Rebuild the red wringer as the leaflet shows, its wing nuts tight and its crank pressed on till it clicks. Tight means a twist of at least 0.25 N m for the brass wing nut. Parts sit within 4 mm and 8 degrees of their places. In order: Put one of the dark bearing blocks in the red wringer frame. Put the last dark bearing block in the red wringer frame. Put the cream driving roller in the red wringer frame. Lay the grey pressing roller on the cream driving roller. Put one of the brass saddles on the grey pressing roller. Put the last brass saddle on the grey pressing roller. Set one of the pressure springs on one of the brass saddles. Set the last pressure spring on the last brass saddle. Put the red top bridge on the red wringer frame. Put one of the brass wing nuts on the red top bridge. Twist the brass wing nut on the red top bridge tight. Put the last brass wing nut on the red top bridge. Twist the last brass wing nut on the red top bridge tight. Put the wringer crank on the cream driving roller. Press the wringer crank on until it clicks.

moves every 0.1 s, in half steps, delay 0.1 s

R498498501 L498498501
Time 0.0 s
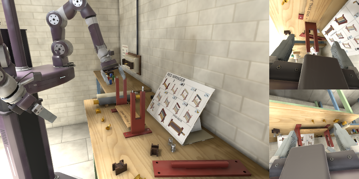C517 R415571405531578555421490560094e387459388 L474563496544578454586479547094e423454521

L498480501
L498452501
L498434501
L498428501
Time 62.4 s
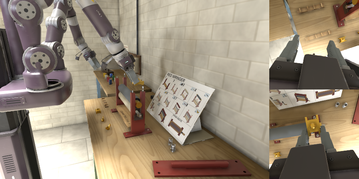C517 R502552453545588515534499406031e434448424 L431557574554584494489500401072e392449543

hold
hold
hold
R501498496
hold
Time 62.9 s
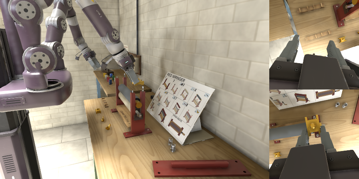C517 R502552453545588515534499406031e434448424 L430557574554584494489500401072e392449543

hold
hold
R496510493501502498500
R495526489503502495500
R495532491
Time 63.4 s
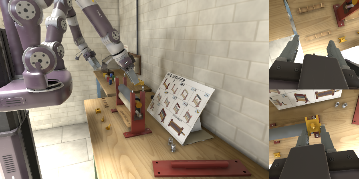C517 R502554452546588515533500406031e434452423 L431557574554584493489499401072e392449543

R496530493
R497524497
R498522499
R498518499
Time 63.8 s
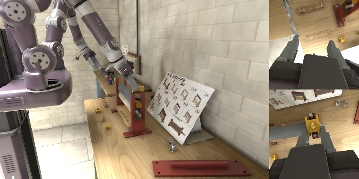C517 R501561451546587516533500405031e434457423 L430557574554584494489500401072e392449543

R498518499e507514502
R499522496e512512505
R499526498e510520505 Le500502500
R499530496e507524504 Le501500502
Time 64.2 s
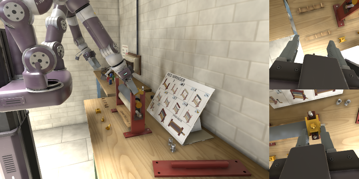C517 R501566451547587516533500406031e436461424 L430557574554584494489500401072e391449542

R497528497500500500500
R497526497
R498522499
R499514498e506512505
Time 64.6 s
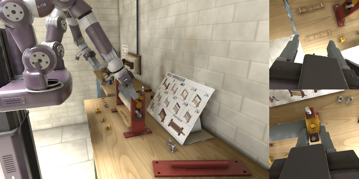C517 R501571451546587516533499405031e437465425 L430557574554584494489500401072e392449543

R499508496
hold
hold
hold
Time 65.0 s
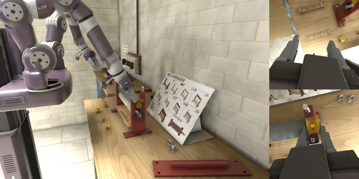C517 R501574451547587516533500406031e437467425 L430557574554584493489499401072e392449543

hold
R499498498500500500521
hold
hold
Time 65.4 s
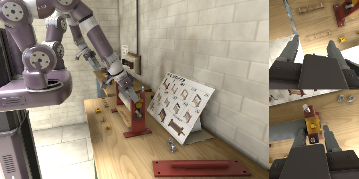C517 R501574451547587516533500406052e437467425 L430557574554584494489500401072e392449543

hold
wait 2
R488480493
R478462490
R477460492500498500500
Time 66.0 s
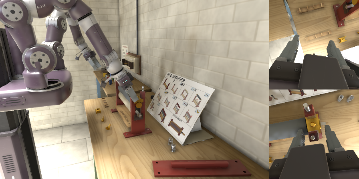C517 R499570450547587516533499406052e435463424 L431557574554584493489499401072e392449543

R482468495501496502500
R487474498502494501500
R487474500502494501500
R487474498501494502500
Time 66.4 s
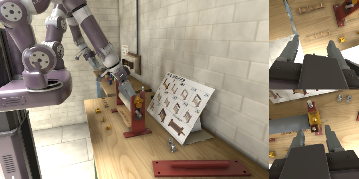C517 R496564450546587518536501407052e432457422 L430557574554584494489500401072e392449543

R489476497501494502500
R491484498
hold
hold
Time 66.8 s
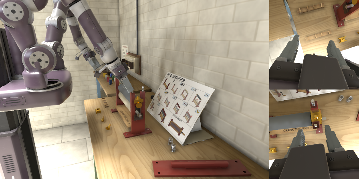C517 R494560450545587520539501408052e431454422 L430557574554584494489500401072e392449543

hold
R500498500
hold
hold
hold
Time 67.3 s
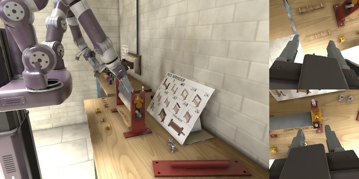C517 R494560450544587520539501408052e431453422 L430557574554584494489500401072e392449543

hold
R501498498
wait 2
R500498500501498498500
R489476512504488501500e498476499 Le499500498
R473448529509474503500e502442499 Le499500496
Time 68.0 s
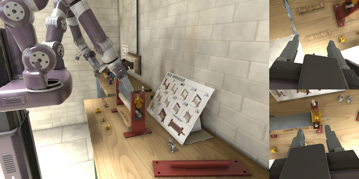C517 R495560451545587521540501408052e431452422 L430557574554584494489499401072e392449543

R464446548512464505500e505442503 Le499500496
R462468562512462505500e505470509
R461490566512462505500e512490513 Le500498500
R461504566512462505500e519506515
